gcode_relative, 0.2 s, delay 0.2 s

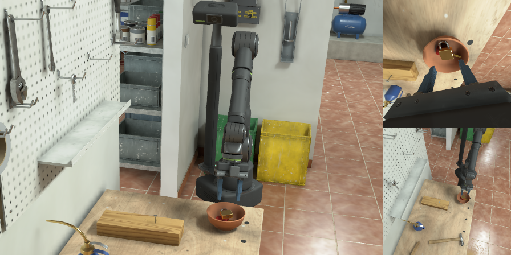R 291 -255 984, 23 -22 -95, 42 90 -11, 56. Camera 1522 -1299 1862, -76 54 -36, 57 82 4

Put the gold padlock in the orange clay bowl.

G91 G1 X-2.9 Y2.3 Z19.4 A-0.2 B-0.2 C0.0 S61.2
